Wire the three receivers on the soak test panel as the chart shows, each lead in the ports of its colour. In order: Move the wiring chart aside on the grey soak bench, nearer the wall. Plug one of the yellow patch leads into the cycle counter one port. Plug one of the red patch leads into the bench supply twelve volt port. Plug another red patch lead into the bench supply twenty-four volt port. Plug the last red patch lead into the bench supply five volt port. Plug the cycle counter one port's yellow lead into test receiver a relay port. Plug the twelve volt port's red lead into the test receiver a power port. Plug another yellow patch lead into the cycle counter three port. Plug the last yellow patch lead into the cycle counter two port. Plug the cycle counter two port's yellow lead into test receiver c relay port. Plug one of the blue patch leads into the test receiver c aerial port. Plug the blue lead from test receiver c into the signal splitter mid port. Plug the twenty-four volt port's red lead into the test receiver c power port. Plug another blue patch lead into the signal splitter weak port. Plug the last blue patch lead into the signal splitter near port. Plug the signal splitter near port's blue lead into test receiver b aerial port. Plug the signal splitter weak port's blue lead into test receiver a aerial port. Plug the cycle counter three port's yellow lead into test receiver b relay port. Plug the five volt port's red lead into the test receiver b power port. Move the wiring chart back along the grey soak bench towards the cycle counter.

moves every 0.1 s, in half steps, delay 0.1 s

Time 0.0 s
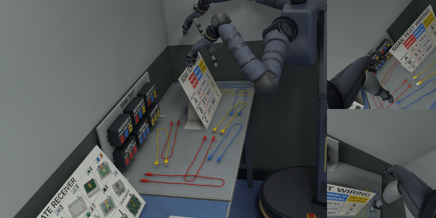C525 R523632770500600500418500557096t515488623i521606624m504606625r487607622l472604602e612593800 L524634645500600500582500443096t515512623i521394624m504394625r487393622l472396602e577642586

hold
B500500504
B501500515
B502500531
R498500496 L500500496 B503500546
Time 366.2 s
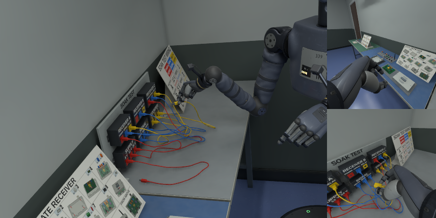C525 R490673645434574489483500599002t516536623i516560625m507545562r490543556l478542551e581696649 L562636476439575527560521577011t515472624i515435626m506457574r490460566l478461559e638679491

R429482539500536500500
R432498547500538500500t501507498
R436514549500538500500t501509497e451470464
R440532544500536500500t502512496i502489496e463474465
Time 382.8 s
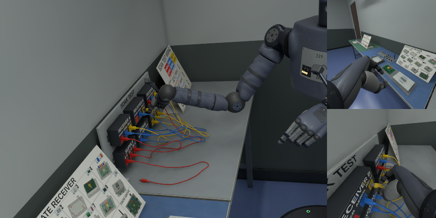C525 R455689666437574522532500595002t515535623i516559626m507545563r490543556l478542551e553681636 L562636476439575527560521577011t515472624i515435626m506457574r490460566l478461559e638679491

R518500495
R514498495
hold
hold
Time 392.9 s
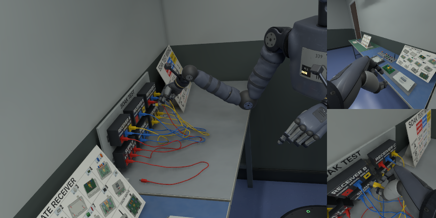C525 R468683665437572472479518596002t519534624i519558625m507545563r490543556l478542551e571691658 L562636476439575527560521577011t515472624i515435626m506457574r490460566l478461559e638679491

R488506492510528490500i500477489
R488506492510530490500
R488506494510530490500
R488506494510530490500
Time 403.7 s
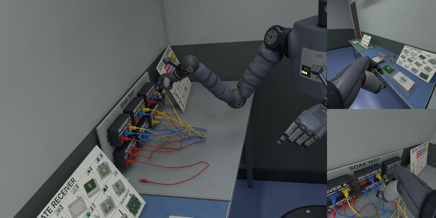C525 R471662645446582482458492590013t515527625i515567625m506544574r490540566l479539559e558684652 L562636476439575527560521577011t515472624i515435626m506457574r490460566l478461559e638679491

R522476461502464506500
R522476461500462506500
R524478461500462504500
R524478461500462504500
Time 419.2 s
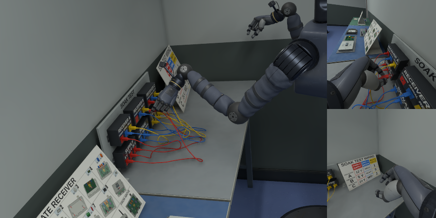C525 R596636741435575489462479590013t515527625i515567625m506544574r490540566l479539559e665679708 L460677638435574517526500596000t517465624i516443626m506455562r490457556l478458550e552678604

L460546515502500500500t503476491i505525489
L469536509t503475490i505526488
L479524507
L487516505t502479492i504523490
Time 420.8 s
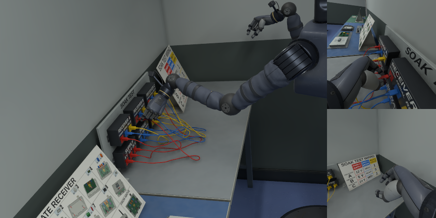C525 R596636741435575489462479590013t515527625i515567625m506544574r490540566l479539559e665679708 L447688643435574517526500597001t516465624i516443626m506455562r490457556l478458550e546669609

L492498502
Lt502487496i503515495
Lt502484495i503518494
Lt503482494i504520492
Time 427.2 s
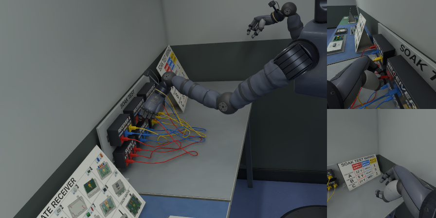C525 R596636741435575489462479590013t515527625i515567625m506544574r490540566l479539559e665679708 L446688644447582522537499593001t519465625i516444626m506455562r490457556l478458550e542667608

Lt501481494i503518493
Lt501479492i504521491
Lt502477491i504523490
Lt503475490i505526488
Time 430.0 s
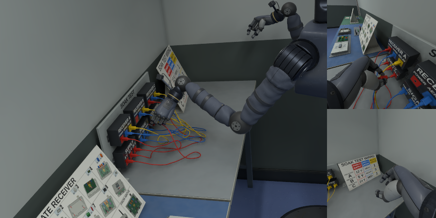C525 R596636741435575489461479590013t515527625i515567625m506544574r490540566l479539559e665679708 L460688624445580523538499593001t516465625i516444626m506455562r490457556l478458550e551683592

L517508394501502504500t501481493i501520492
L517508394501502504500t503488496i497513495
L515510394501502504500t505488497
L512522397501502504500
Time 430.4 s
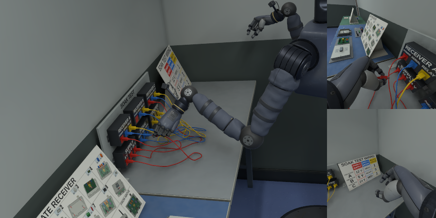C525 R596636741435575489461479590013t515527625i515567625m506544574r490540566l479539559e665679708 L463690601443578526540500591001t515465625i516444626m506455562r490457556l478458550e558691574

L505536403501502504500t503487496i502513495
L493562426501502504500
L483582453501502504500
L475598481501502504500t500486495i502514495e521504483
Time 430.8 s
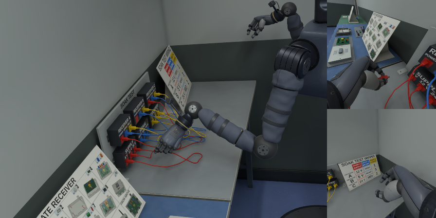C525 R596636741435575489461479590013t515527625i515567625m506544574r490540566l479539559e665679708 L463700583441576527542500591001t517465625i516444626m506455562r490457556l478458550e567694559

L469600501501502504500t501483494i503517494e508502498
L471590509t501481493i504519492e498502509
L476576510500502502500t501479492i504522491
L481560508t502477491i502524489
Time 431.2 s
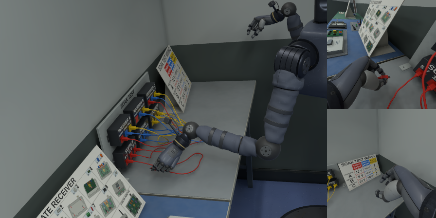C525 R596636741435575489462479590013t515527625i515567625m506544574r490540566l479539559e665679708 L457720583440575529543500590000t517465625i521444626m506455562r490457556l478458550e570695557

L485546507t504475490i499526487
L491530506t506475490
L495518503t503478492i504522490
Lt502485494i502515493m500500502r500501502l500501501
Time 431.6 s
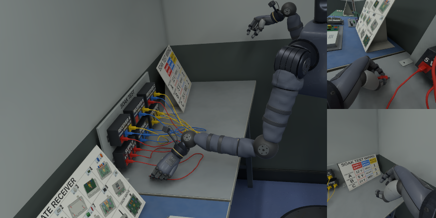C525 R596636741435575489462479590013t515527625i515567625m506544574r490540566l479539559e665679708 L454728584440574529544500590000t515465625i517444626m506455562r490457556l478458550e568695560

Lt501497498i501501498m500501507r500502507l501503504
Lt500506500i499492500m500500507r500502506l501503509
L498502500t500508500i499490500m500501508
Lt500508500i499491500r500500502
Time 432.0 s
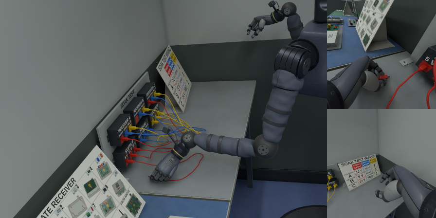C525 R596636741435575489462479590013t515527625i515567625m506544574r490540566l479539559e665679708 L454729584440574529544500590005t515467624i516440625m506456569r490459562l479461557e568695560

Lt499506500i499496500m500501504r500500502
Lt499504500r500500502
Li500501500r500500502
Lr500500502
Lt500497500i500504499
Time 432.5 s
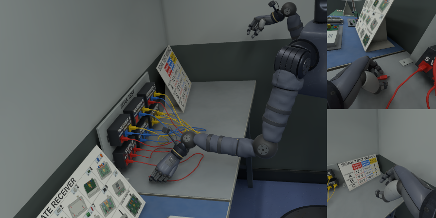C525 R596636741435575489462479590013t515527625i515567625m506544574r490540566l479539559e665679708 L454729584440574529544500590014t515474624i515434625m506457574r490460565l479461560e568695561

Lt501492499i501508498m500500498r500500499l500500498
Lt501487497i502512497m500500497r500500497
Lt501486496i502513496m500500497l501500497
Lt499505502i499493502m500500502r500500502l500500502
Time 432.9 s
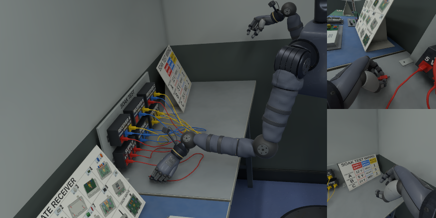C525 R596636741435575489462479590013t515527625i515567625m506544574r490540566l479539559e665679708 L454729584440575529544500590002t516466623i517442623m507457572r490460563l479461558e568695561

Lt499508502i498490502m500500502r500500502l500500502
Lt499509502i498489502m500500502r500500502
Lt499505501i499496501m500500501r500500501
L507490496i500501500
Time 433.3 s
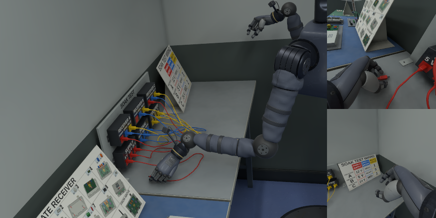C525 R596636741435575489462479590013t515527625i515567625m506544574r490540566l479539559e665679708 L454729584440574529544500590012t515472624i515434625m507457573r490460565l479461559e568695561

L516474490500502500500
L523466485500508500500t500499500
L529464481500514500500t500498500
L529472481500514500500t500498499e526496451
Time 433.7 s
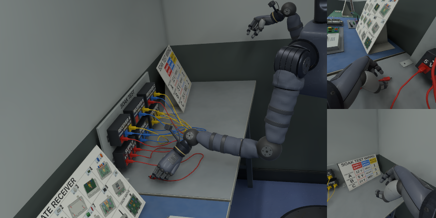C525 R596636741435575489462479590013t515527625i515567625m506544574r490540566l479539559e665679708 L458724582441575531547500588013t515474625i515434625m507457574r490460566l479461559e571695557

L527482484e522496462
L518490490
hold
hold
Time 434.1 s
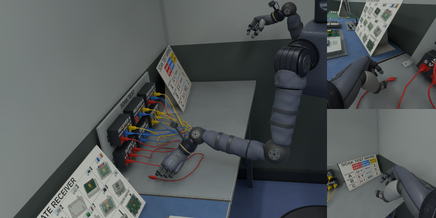C525 R596636741435575489462479590013t515527625i515567625m506544574r490540566l479539559e665679708 L462720579443575534551500586012t515472624i515434625m507457574r490460566l479461559e575695549

hold
L485502507
L473508514500502500500
L466520520500504500500
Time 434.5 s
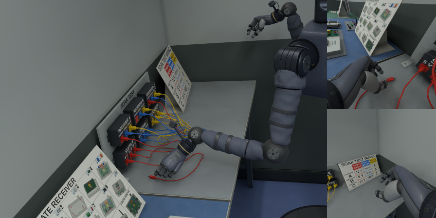C525 R596636741435575489462479590013t515527625i515567625m506544574r490540566l479539559e665679708 L461720580443575534551500586012t515472624i515434625m507457574r490460566l479461559e574695550

L466534520
L478536511500502500500
L493530504
L500520500
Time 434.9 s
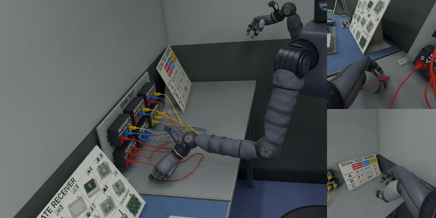C525 R596636741435575489462479590013t515527625i515567625m506544574r490540566l479539559e665679708 L455726583444575535553500585012t515472624i515434625m507457574r490460566l479461559e569694555

L500512500
L500506500
hold
L500504500500500500500t500497500i500504500
Li500505500
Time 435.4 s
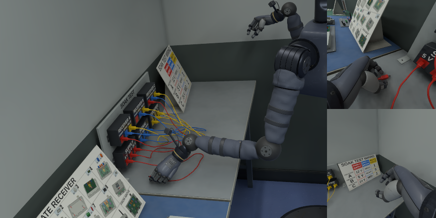C525 R596636741435575489462479590013t515527625i515567625m506544574r490540566l479539559e665679708 L455729583443574536553500584012t515472624i515434625m507457574r490460566l479461559e569694555

Lt500496500i501506500
Lt500497501i501507500
Lt500497500i501507499
Lt499496500i500506500
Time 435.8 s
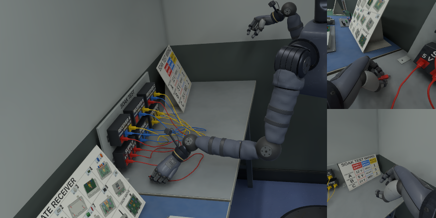C525 R596636741435575489462479590013t515527625i515567625m506544574r490540566l479539559e665679708 L455729583443574536554500584004t516468624i516441626m507457574r490460566l479461559e569694555

Lt499495500
Lt500492498i501508497m500500499r500500499
Lt501483494i503517492m500500497r500500497l501500498
Lt502476490i505523488
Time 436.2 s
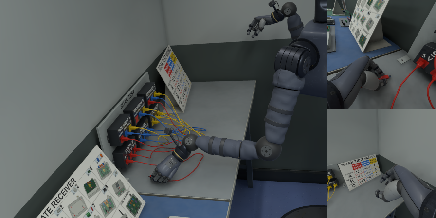C525 R597636741434575489462479590013t515527625i515567625m506544574r490540566l479539559e665679708 L455729583443574536554500584002t516467625i516443626m507457574r490460566l479461559e569694555

Li504522490m500500497r500500497l501500497
Lt501476490i504522490m500500497r500500497
Lm500500497r500500497l501500497
Li504523489m500500497r500500497
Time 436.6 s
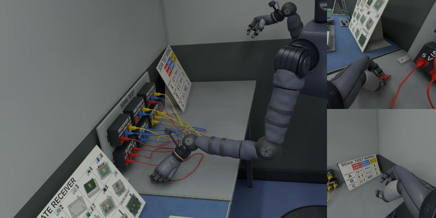C525 R596636741435575489462479590013t515527625i515567625m506544574r490540566l479539559e665679708 L455729584443574536554500584000t516465624i517444625m507457570r490460562l479461556e569694555

hold
L502500498t501477491m500500497r500499497l500500498
L505486497
L511466495t501480492i504520491m500500497l500499498e504498483
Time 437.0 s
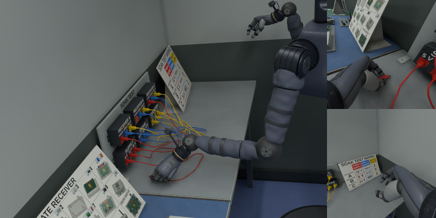C525 R596636741435575489462479590013t515527625i515567625m506544574r490540566l479539559e665679708 L455729583444574536554500584000t516465624i516444625m507457566r491460558l479461553e570694555

L521434493500496500500t501487496i503514495m500500497r499499498e508498480
L529412493500494500500t501490497i502511496m500499498l500499499e511500483
L533402493500492500500t501489497i502512496r499499499e506500490
L532400497500490500500t501486495i502515494m500499499r500498499l500499499e498500498
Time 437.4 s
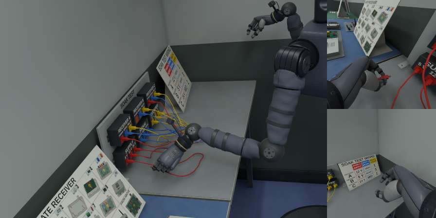C525 R596636741435575489461479590013t515527625i515567625m506544574r490540566l479539559e665679708 L460714582442574534551500586001t515466624i517444625m507456563r490459556l479460552e571694552

L527402510500490500500t502483494i503517493e487498515
L521408530500490500500t502481493i503519492e475498532
L511422557500490500500t502479492i503522491l500499500e461496554
L504438579500490500500t503476491i504524489e453492574
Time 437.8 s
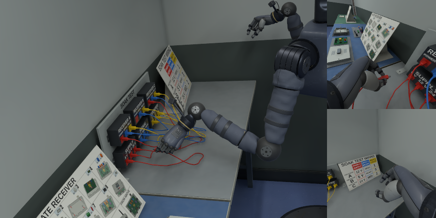C525 R596636741435575489462479590013t515527625i515567625m506544574r490540566l479539559e665679708 L465695585440574530544500590001t515465624i516444625m507455563r490457556l478459551e569694555

L495454595500490500500e454488586
L490466601500490500500t502483494i502517493e457482590
L488472601500490500500t502490497i501511496e461476591
L488474599500490500500e465472590
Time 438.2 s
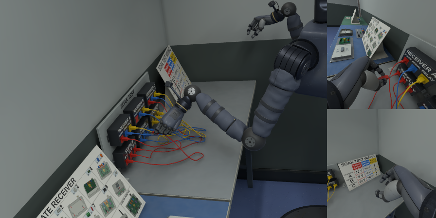C525 R596636741435575489462479590013t515527625i515567625m506544574r490540566l479539559e665679708 L464685605438574525537500593001t515465624i517444626m507455562r490457556l478458551e560692572

L488474601500490500500e467466591
L486474602500490500500e471460591
L484480600500490500500e473454588
L479490597502492500500e475450581
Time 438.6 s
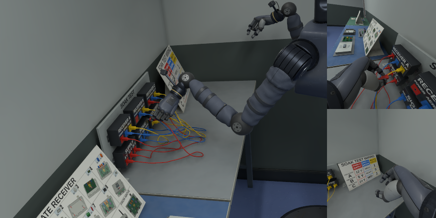C525 R596636741435575489462479590013t515527625i515567625m506544574r490540566l479539559e665679708 L461680627436574520530500595001t515466624i517444626m507455562r490457556l478458551e553684591

L470510576502494500500
L464526551t502487496i501512495
L467534526t503485495i502514494
L474532512t503482494i503517493
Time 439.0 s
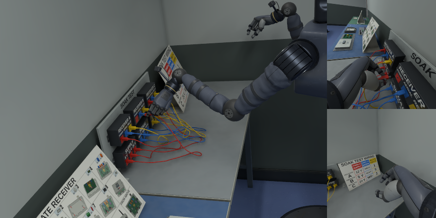C525 R596636741435575489462479590013t515527625i515567625m506544574r490540566l479539559e665679708 L454683641436574517526500597001t516466624i516444626m507455562r490457556l478458551e548675605

L482526504t503480493i503519492
L488516503t502487496i502512496
Lt502489496i502510496
Li502511496
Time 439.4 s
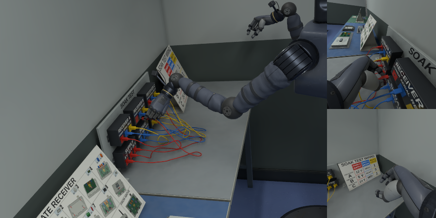C525 R596636741435575489462479590013t515527625i515567625m506544574r490540566l479539559e665679708 L451688642436574518526500597001t516466624i516444626m507455562r490457556l478458551e547672607

L500500498
Lt501489497
hold
hold
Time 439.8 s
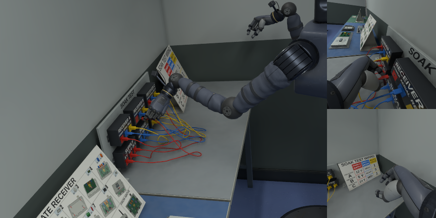C525 R596636741435575489462479590013t515527625i515567625m506544574r490540566l479539559e665679708 L451688642436574518526500596001t516466624i516444625m507455562r490457556l478458551e546672607

hold
L492502502500498500500
L482502504
L482500504
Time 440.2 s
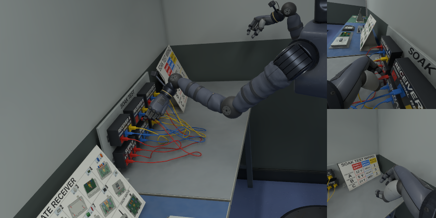C525 R596636741435575489462479590013t515527625i515567625m506544574r490540566l479539559e665679708 L449688643435574517526500597001t516466624i516444625m507455562r490457556l478458551e546672607

L488500503
L493500504
L493498504
L494498501
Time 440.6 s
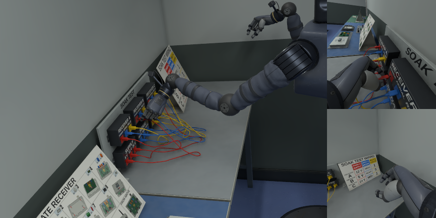C525 R596636741435575489462479590013t515527625i515567625m506544574r490540566l479539559e665679708 L447688643436574517525500597001t516466624i516444625m507455562r490457556l478458551e544669608

L494500501
Lt502487496i502514495
Lt503484495i503516494
Lt503482494i503518493
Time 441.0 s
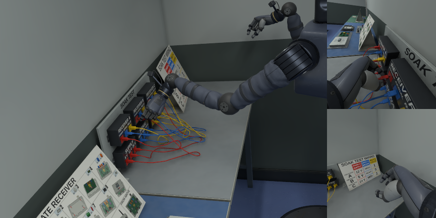C525 R596636741434575489462479590013t515527625i515567625m506544574r490540566l479539559e665679708 L446688643435574517525500597001t515466624i516444626m507455562r490457556l478458551e544668609

Lt504480492i504520491
Lt504477491i505524489
L496500501
hold
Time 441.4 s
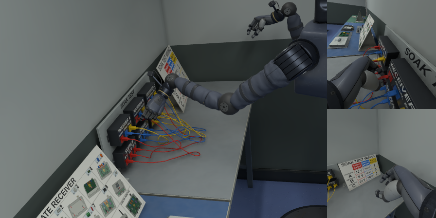C525 R596636741435575489462479590013t515527625i515567625m506544574r490540566l479539559e665679708 L446688643435574517525500597000t515465624i516444625m507455562r490457556l478458551e544668609

L494502501
hold
hold
hold
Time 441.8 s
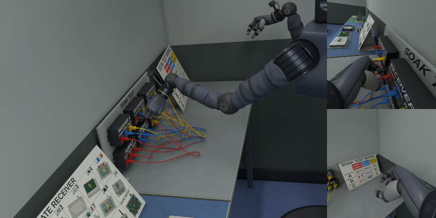C525 R597636741434575489462479590013t515527625i515567625m506544574r490540566l479539559e665679708 L446688644436574517525500597000t515465624i516444625m507455562r490457556l478458551e543668609

hold
L495500503500498500500
L493500504500496500500
L491500504502494502500
L491502504502494502500
